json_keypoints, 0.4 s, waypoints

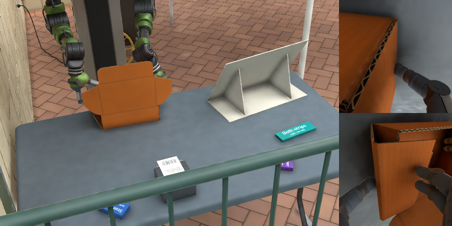R 532 -126 828, 27 51 -82, -8 86 51, 56, tips 0 -37 146, 12 36 146, -12 36 147. L 554 132 760, 40 -23 -89, 15 97 -18, 3, tips 0 4 143, 12 -16 145, -12 -16 146. Base. Camera 2211 -247 1876, -80 21 -57, 29 96 -5
{"right": {"points": [499.4, -186.8, 926.4, 535.0, -158.6, 808.9, 528.6, -93.0, 847.5], "thumb": [0.0, -37.3, 145.9], "index": [11.5, 36.3, 146.1], "middle": [-11.5, 35.9, 146.7]}, "left": {"points": [506.3, 158.7, 866.6, 555.7, 142.9, 757.8, 552.3, 120.5, 761.9], "thumb": [0.0, 4.2, 142.9], "index": [11.5, -16.1, 144.5], "middle": [-11.5, -15.7, 146.0]}, "base": [0.0, 0.0, 0.000]}

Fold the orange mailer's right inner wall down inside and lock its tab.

{"right": {"points": [500.1, -125.8, 932.4, 537.3, -139.8, 813.0, 537.6, -65.7, 828.4], "thumb": [0.0, -36.6, 146.0], "index": [11.5, 36.2, 146.1], "middle": [-11.5, 35.8, 146.7]}, "left": {"points": [506.5, 157.4, 858.2, 555.6, 141.4, 749.4, 552.7, 121.9, 752.8], "thumb": [0.0, -19.3, 127.3], "index": [11.5, 5.5, 135.9], "middle": [-11.5, 6.1, 136.2]}, "base": [0.0, -0.1, 0.000]}
